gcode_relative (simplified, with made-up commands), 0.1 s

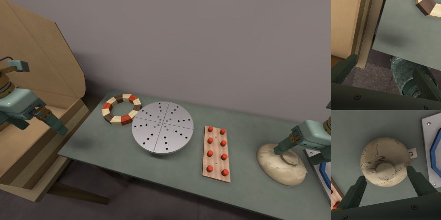R 435 -337 78, -1 0 -100, -17 -99 0, 79. L 379 370 148, 0 0 -100, 0 -100 0, 110. Base. Camera 248 12 431, 65 10 -76, 15 -99 0

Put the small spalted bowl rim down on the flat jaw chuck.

T1 G91 G1 X0.1 Y0.0 Z-5.6
